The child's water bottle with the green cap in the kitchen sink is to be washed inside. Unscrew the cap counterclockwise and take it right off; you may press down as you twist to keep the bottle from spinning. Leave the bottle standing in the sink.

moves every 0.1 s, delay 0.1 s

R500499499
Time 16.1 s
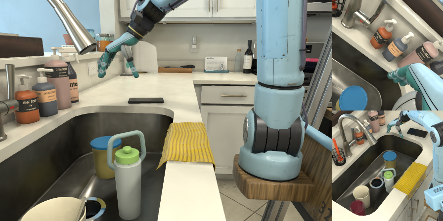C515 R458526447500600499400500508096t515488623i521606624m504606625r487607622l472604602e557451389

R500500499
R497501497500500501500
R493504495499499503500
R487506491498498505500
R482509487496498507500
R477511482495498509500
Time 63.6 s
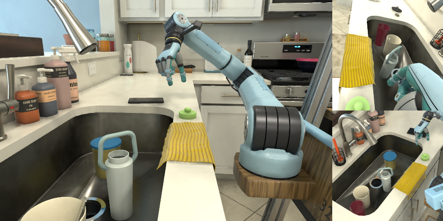C515 R507532455525595484444500417049t515503624i515591626m506544574r490540566l479539559e584538496

hold
hold
hold
hold
hold
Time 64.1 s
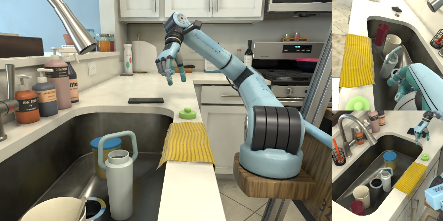C515 R507532455525595484444500417049t515503624i515591626m506544574r490540566l479539559e584538496

hold
hold
hold
hold
hold
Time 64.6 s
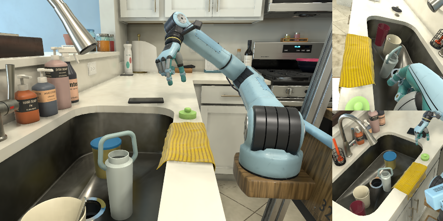C515 R507532455525595484444500417049t515503624i515591626m506544574r490540566l479539559e584538496

done
